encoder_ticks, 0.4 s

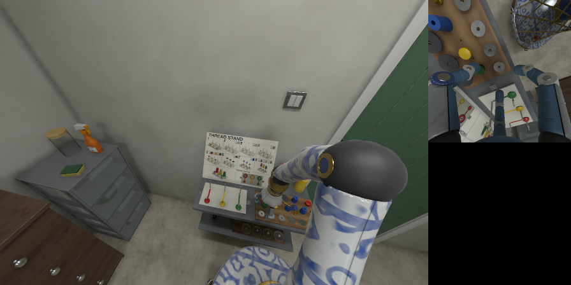R joints -2 22 3 128 -3 30 -121, 407 32 92, -2 0 -100, -63 78 1, 65, tips 0 -48 147, 32 19 147, -32 19 147. Torso joints 550. Base. Camera 22 177 784, 73 23 -65, 30 -95 0
2021,2304,2087,3507,2015,2393,675,65,0,-48,147,32,19,147,-32,19,147,550,0,0,2048

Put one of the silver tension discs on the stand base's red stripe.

2018,2334,2089,3508,2006,2358,673,43,0,-36,146,21,12,145,-21,12,145,550,0,0,2048
